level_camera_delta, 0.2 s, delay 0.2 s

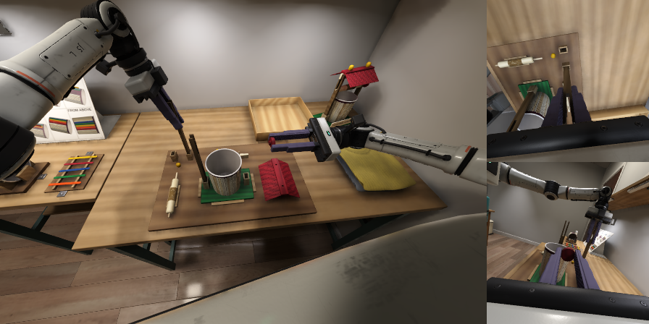R 89 323 341, -99 0 -11, -11 -17 98, 29. L -210 323 433, 26 97 3, -10 0 99, 18. Base. Head -16 50. Camera 509, 0 77 64, 100 0 0

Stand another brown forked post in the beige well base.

R500500500500500500471 L532452494500500500482 B500500500 E501500
